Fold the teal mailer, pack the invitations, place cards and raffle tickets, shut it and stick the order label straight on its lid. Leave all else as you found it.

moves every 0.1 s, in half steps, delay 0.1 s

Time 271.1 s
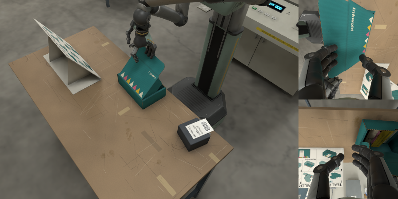C552 R475719523465587466573503432020t500480645i523518646m500518646r477518647e553721587 L494706482500600500420500441056t500538645i523464647m500464647r477464646e564610467

R433500450528456492500e400458438 L519528515
R432506442524456505500e413458455 L519528515
R436512432519456515500e428462470 L521530515
R439516428513458519500 L521530513
R441518425511460521500 L519530513r500499501
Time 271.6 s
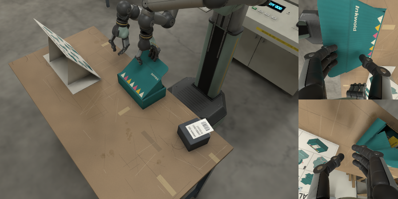C552 R456721508479595477594513469020t500480645i523518646m500518646r477518647e530710570 L499714486500600500420500441056t500538645i523464647m500464647r477464646e565614464

R447522421509456521500 L519532511
R455524419507454520500 L515532509e498514498
R473528414501452516500 L515534509
R490530408497448512500 L513534509r500498500
R510534407491446509500 L515534509
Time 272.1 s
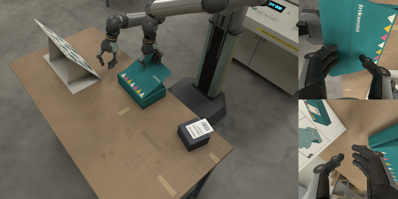C552 R442728487474593475595530511020t500480645i523518646m500518646r477518647e516699564 L503723488500600500420500440056t500538645i523464647m500464647r477465647e565618462

R525534410486448505500 L510534507
R533536412486448503500 L510536505r500497500
R533534416486450503500 L508534505
R527522442490464501500 L508522504r500497500
R514506475 L504508502
